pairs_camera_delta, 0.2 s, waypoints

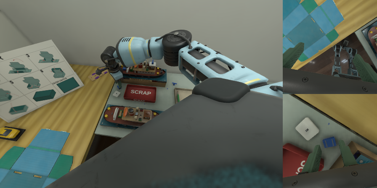R -155 -68 636, 0 58 81, -58 -66 47, 40. L -407 55 102, 0 58 81, 84 -44 31, 110. Base. Head -32 54. Camera 517, 0 -58 -81

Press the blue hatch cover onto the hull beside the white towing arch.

R: position x=+0 y=+6 z=+8 | L: position x=+0 y=+0 z=+0 | base forward=+0 left=+0 turn_left=+0.0
